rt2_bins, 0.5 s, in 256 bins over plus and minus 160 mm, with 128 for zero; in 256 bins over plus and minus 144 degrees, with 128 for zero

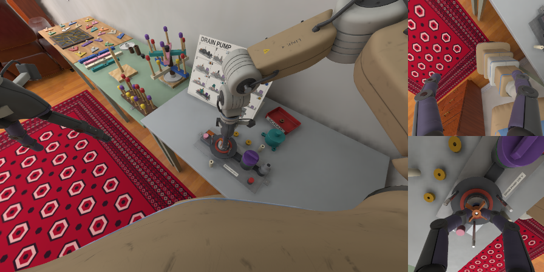R 338 -155 83, 0 0 -100, -96 28 0, 11, tips 0 -13 145, 0 15 146. L 265 242 307, 0 0 -100, 0 -100 0, 126, tips 0 75 146, 0 -74 147. Base. Camera 68 -40 568, 53 -6 -84, -15 -99 -2

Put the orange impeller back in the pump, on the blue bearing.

0 128 127 162 128 128 128 161 128 113 129 128 141 129 128 128 128 128 128 128 0 128 128 128 128 128 128 128 128 128
